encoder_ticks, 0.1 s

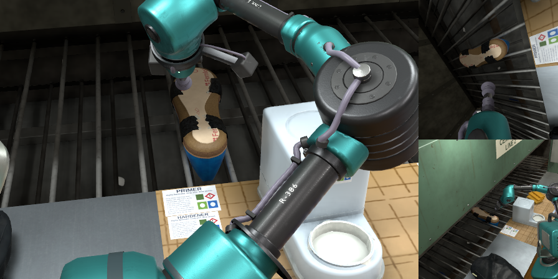R joints -7 127 49 92 -86 66 136, 546 -281 160, 57 -10 -82, -80 19 -57, 40. Torso joints 316. Camera -242 -205 609, 81 -12 -57, -15 -99 -1
1969,3487,2609,3093,1074,2796,3591,40,316

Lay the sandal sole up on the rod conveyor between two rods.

done
